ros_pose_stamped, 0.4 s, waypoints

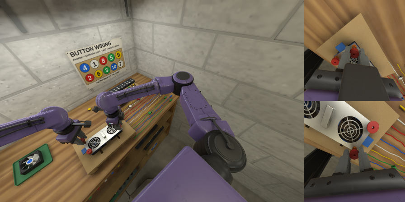R 463 -93 110, 0 0 -100, 78 -63 0, 24. L 508 95 111, 0 0 -100, 78 -63 0, 23. Base. Camera 113 -51 630, 53 -44 -72, -63 -77 0
right_pose: {position: {x: 0.4626, y: -0.0928, z: 0.1103}, orientation: {x: 0.902, y: 0.432, z: 0.002, w: 0.002}}
right_gripper: {position: 0.0235}
left_pose: {position: {x: 0.5084, y: 0.0951, z: 0.1108}, orientation: {x: -0.902, y: -0.431, z: 0.001, w: 0.000}}
left_gripper: {position: 0.0235}
base: {forward: 0.0000, left: 0.0000, turn_left: 0.000}

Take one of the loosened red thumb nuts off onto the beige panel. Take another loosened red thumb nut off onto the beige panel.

right_pose: {position: {x: 0.4396, y: -0.1215, z: 0.1095}, orientation: {x: 0.974, y: 0.229, z: 0.000, w: -0.001}}
right_gripper: {position: 0.0000}
left_pose: {position: {x: 0.5331, y: 0.1227, z: 0.1103}, orientation: {x: -0.974, y: -0.226, z: 0.001, w: 0.000}}
left_gripper: {position: 0.0000}
